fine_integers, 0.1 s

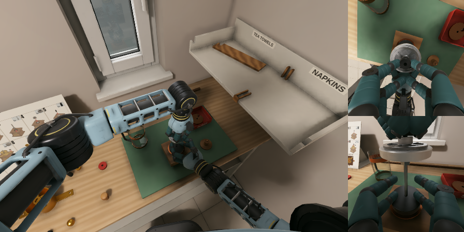R 452 -80 99, 85 49 -21, 50 -87 0, 31, tips 19 -23 131, 19 24 131, -19 23 131, -19 -24 131. L 442 -89 197, 0 0 -100, 54 -84 1, 15, tips 18 14 131, 19 -17 131, -19 -6 128, -19 6 128. Base. Camera 122 -13 761, 59 -9 -80, -16 -99 0
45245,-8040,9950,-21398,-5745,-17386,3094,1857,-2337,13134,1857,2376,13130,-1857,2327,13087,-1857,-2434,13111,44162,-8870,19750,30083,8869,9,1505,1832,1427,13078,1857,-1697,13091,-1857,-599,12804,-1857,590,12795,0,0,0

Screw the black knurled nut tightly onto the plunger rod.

45125,-8093,8910,-21606,-5723,-17129,3101,1857,-2344,13131,1857,2422,13115,-1857,2127,13087,-1857,-2030,13100,44025,-7583,19717,31432,-1825,-93,56,1833,283,12608,1857,-121,12433,-1857,136,12469,-1857,-141,12452,-1,0,2
